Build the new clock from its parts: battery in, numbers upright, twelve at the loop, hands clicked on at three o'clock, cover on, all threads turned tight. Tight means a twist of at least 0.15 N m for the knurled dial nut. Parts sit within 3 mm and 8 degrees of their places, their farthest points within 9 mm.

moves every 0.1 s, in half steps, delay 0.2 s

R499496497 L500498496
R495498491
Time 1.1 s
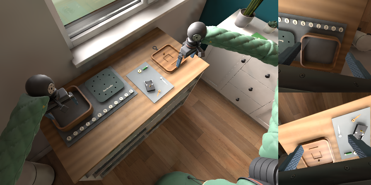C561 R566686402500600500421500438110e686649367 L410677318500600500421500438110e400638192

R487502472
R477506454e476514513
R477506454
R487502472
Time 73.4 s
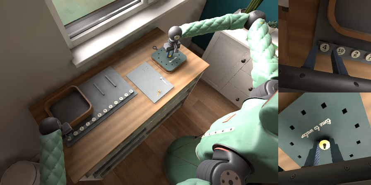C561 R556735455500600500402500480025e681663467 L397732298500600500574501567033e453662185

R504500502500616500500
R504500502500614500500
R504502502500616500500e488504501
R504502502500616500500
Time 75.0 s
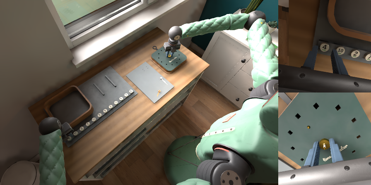C561 R556735456500600500600500504025e681664467 L397732298500600500574501567033e452660185

R502504501498566499500
R504502502500532500500e488498501 Le494498513
hold
R503500499500502500500
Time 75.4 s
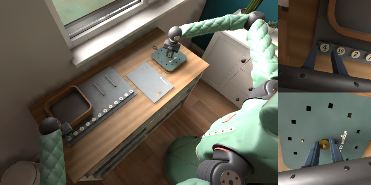C561 R556735456500600500586500450025e681664467 L397732298500600499574501567033e452661185

hold
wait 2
R503498499500500500511
hold
hold
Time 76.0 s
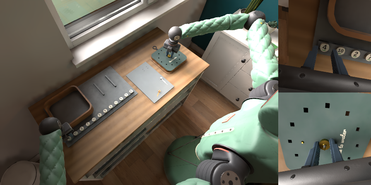C561 R556735455500600500586500448024e681664467 L397732298500600499574501567033e453661185

hold
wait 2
R503478499500500500495
R500460491
R489452457499496502500
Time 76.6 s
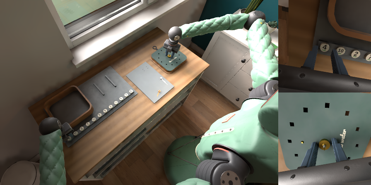C561 R556735455500600500586500448035e681663467 L397732298500600499574501567033e453661185

R479460417499494502500
R471472390500494500500e435484507
R468486382500494500500 Le491508514
R466496377500494500500
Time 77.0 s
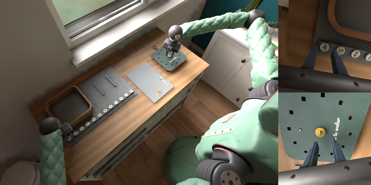C561 R552727444500600500587500450030e675660468 L397732297500600499574501567033e453660185

R467502375500494500500
R467504375500494500500
R467504375
R469508376497496501500e391506492
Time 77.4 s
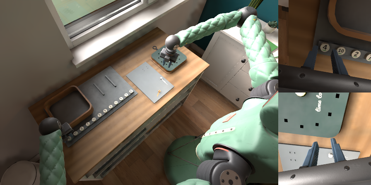C561 R545727419500600501589500454030e658659469 L397732297500600499574501567033e452662185

R469512380497494501500e389506488 Le494500513
R469518385498494499500e384510484
R471520396500494500500
R484532424
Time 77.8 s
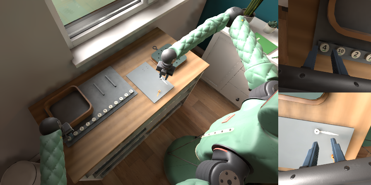C561 R537729394500600500590500457030e636659467 L397732298500600499574501567033e453661185

R491528456499496502500
R499518484
hold
hold
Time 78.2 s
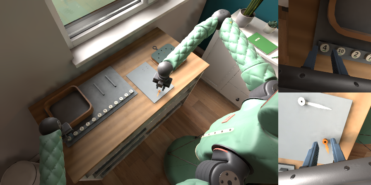C561 R533735381500600500592500460030e625662465 L397732298500600499574501567033e453662185

hold
L500512500
L497526501
L498526499
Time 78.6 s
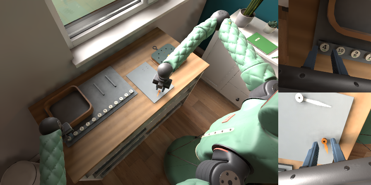C561 R533735381500600500592500460030e625663465 L397732298500600500574501567033e452662185

L500512500
hold
hold
L503496499500500500467
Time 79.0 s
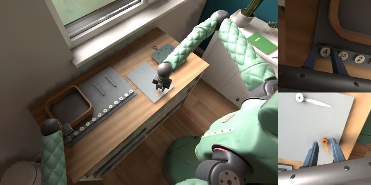C561 R533735381500600500592500460030e625663465 L396737298500600499574501567033e452663185

hold
hold
hold
hold
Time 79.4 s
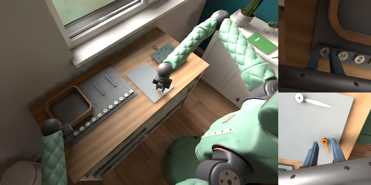C561 R533735381500600500592500460030e625663465 L396737298500600500574500567022e452663185

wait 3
L503496499
hold
hold
L504476500
L510456507
L536446532e490482522
L567450560e483480536
L587462580e478484547
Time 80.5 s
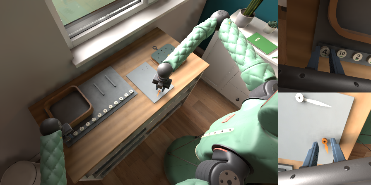C561 R533735381500600500592500460030e625662465 L398732299500600500574500567022e452661186

L596474588e474486561
L598482589
L599484587
L599484587
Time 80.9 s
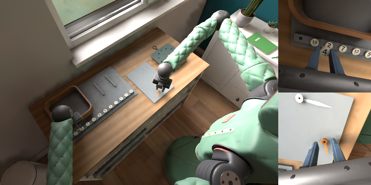C561 R533735381500600500592500460030e625663465 L415726315499600499574501567022e448658195

L600488590e471484586
R503498499 L600492590e473482593
L600492590e474488594
L599494587e478490596
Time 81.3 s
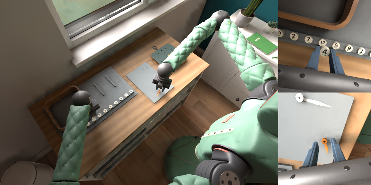C561 R533735381500600500592500460030e625662465 L435724332499600499574501567022e444654210

L596492588e481488604
L598494589e483490609
L598494589e487494615
L600496590e491494619
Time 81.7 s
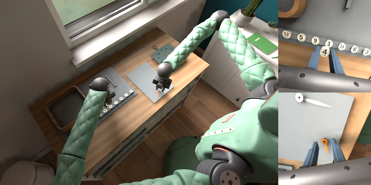C561 R533735381500600500592500460030e625662465 L455723350499600499574501567022e440651229

L597496586e497494617
L599496587e501496622
L596494588e507498624
L598496589e512502627
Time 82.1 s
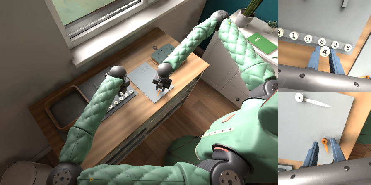C561 R533735381500600500592500460030e625662465 L475723369499600499574501567022e440649252

L598496589e517502625
L600498588e524502625
L597496586e531500624
L597496586e537504625
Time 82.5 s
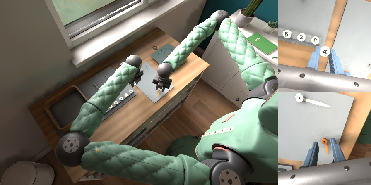C561 R533735381500600500592500460030e625662465 L495722387500600499574501567022e444647277

L595496586e541506620
L599498587e548508621
L595498586
L598500589
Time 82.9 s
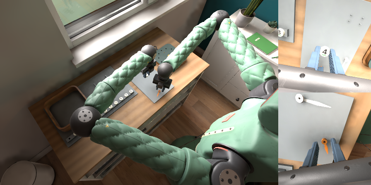C561 R534735381500600500592500460030e625662465 L515722405500600499574501567022e452646302

L595500586
L597500586
L595500586
L597504586e580516603
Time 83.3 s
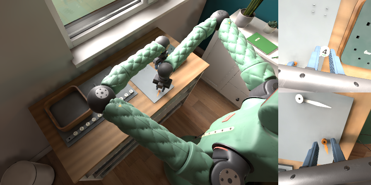C561 R534735381500600500592500460030e624662465 L535723423499600499574501567022e465647324

L597506586
L595508586
L581508573
L547504541
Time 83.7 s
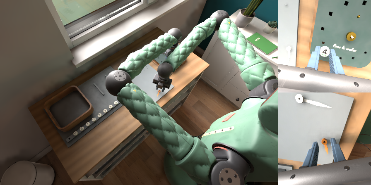C561 R534735381500600500592500460030e624662465 L555724441500600499574501567022e483649344

hold
hold
hold
hold
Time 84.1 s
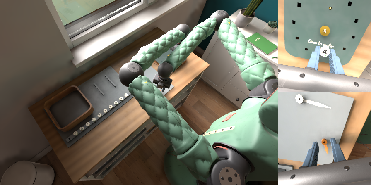C561 R534735381500600500592500460030e624662465 L564726449500600499574501567022e489651349

hold
hold
hold
hold
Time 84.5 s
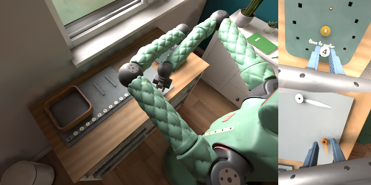C561 R534735381500600500592500460030e624662465 L564726449500600499574501567022e489651350

R520496496
R543492493
R569490499
R583488505e580496517
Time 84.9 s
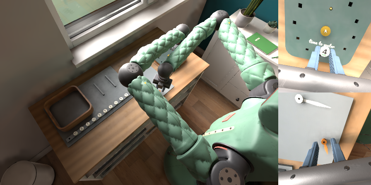C561 R536735381500600500592500460030e627662466 L564726449500600499574501567022e489651350

R593484532e614492520
R592482558
R594482578
R593482585
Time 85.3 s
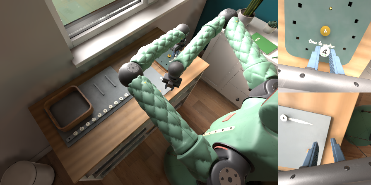C561 R553733385499600500592501460030e649661469 L564726449500600500574501567022e489650350

R594480587e671502486
R595480586e669502477
R593482585e661510466
R594480583e658508458 L499492497
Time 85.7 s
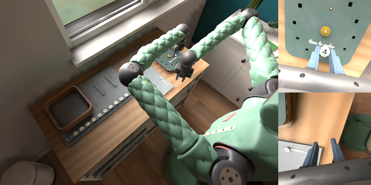C561 R573730402499600500592501460030e684661466 L564726449500600499574501567022e489652349

R597486582
R599484581 L501498498
R600486579 L510500507
R601486577 L521502516
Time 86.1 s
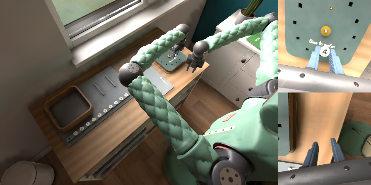C561 R593727420499600500592501460030e716664455 L564726449500600500574501567022e488651349

R602488575 L532504526
R604488574 L536506532503500499500
R602488571 L540508534
R593490565e581522425 L536510532
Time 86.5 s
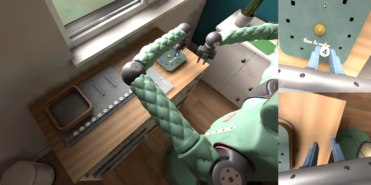C561 R614725436499600500592501460030e743668438 L569727453500600499574501567022e494652354

R572490549 L525514522
R547492532 L513518510
R520494514 L504510502
L501504498
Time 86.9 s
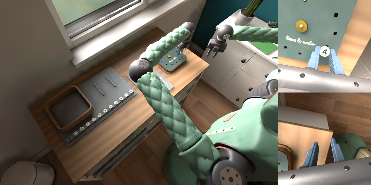C561 R632723448499600500592501460030e756671426 L575730459500600500574500567022e500655358

hold
L502496496500502500500
L502496496
hold
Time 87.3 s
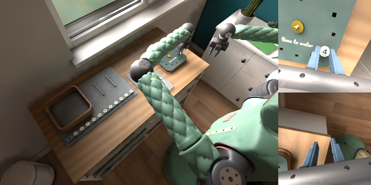C561 R633723449500600500592500460030e757671425 L575731459500600500574500567022e500656359

hold
hold
L499496497
R496496494 L497496497
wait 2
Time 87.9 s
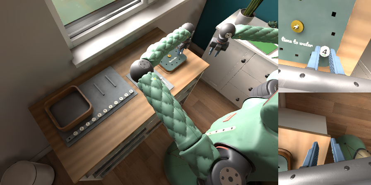C561 R633723449500600500592500460030e757671425 L575731459500600500575500566022e500656358

hold
L503498497
L505502498
L503512497
L502520496
